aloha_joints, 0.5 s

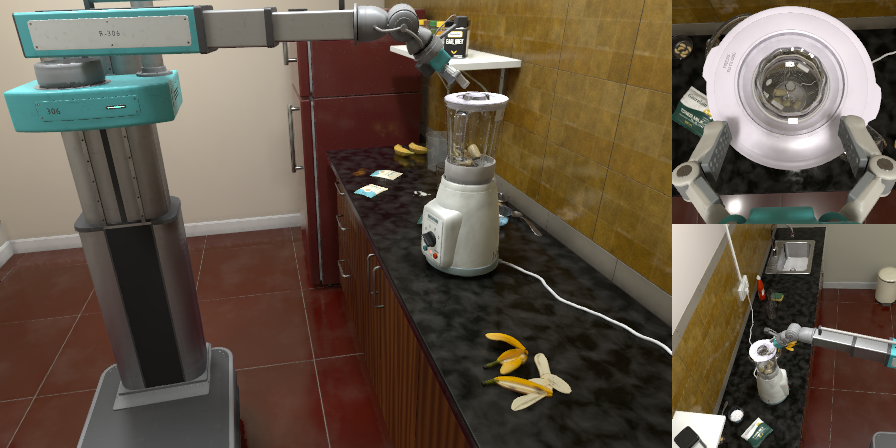R joints -76 126 156 10 -45 163, 244 880 475, 5 72 -70, 100 -4 3, 70. Torso joints 951. Camera 1307 373 660, -89 17 -42, 20 98 -3
[-1.326, 0.126, 0.156, 0.179, -0.786, 2.849, 1.00, 0.951]

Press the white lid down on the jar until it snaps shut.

[-1.327, 0.079, 0.109, 0.178, -0.787, 2.851, 1.00, 0.951]
